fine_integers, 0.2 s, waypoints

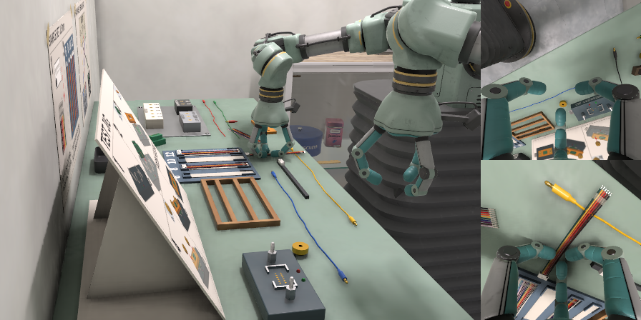R 425 -126 -1, 0 -3 -100, 0 100 -3, 16, tips 0 -18 132, 13 9 130, -13 9 130. L 367 408 139, 0 0 -100, -6 100 0, 49, tips 0 32 133, 28 -16 133, -28 -17 134. Base. Camera 767 1077 446, -21 -92 -35, -98 21 3
42490,-12562,-138,-65,-31382,428,1639,0,-1759,13185,1307,879,13030,-1255,866,13048,36660,40837,13948,-994,31362,-49,4903,0,3215,13311,2836,-1647,13325,-2808,-1655,13350,0,0,0

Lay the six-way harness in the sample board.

42490,-12562,1862,-203,-31467,352,189,0,-1361,13001,1269,732,12975,-1210,703,12987,36625,40853,13953,-995,31361,-55,4930,0,3238,13343,2884,-1605,13344,-2794,-1657,13357,-2,67,1
